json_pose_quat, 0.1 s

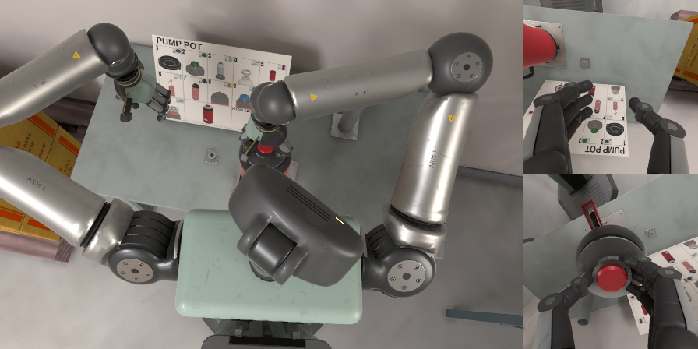R 353 17 337, 2 1 -100, 45 89 2, 52, tips 0 -34 144, 23 27 146, 0 36 146, -23 29 146. L 448 326 334, 2 -1 -100, 14 99 -1, 54, tips 0 37 145, 23 -35 147, 0 -35 147, -23 -35 147. Base. Camera 0 15 1225, 30 1 -95, 5 -100 0
{"right": {"position": [0.353, 0.017, 0.337], "rotation": [0.007, 0.232, 0.973, 0.008], "gripper": 0.052, "thumb": [0.000, -0.034, 0.144], "index": [0.023, 0.027, 0.146], "middle": [0.000, 0.036, 0.146], "ring": [-0.023, 0.029, 0.146]}, "left": {"position": [0.448, 0.326, 0.334], "rotation": [0.009, 0.068, 0.998, -0.004], "gripper": 0.054, "thumb": [0.000, 0.037, 0.145], "index": [0.023, -0.035, 0.147], "middle": [0.000, -0.035, 0.147], "ring": [-0.023, -0.035, 0.147]}, "base": [0.000, 0.000, 0.000]}

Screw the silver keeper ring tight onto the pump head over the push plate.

{"right": {"position": [0.352, 0.017, 0.336], "rotation": [0.007, 0.242, 0.970, 0.006], "thumb": [0.000, -0.033, 0.144], "ring": [-0.023, 0.028, 0.146]}, "left": {"index": [0.023, -0.035, 0.146], "ring": [-0.023, -0.036, 0.147]}}
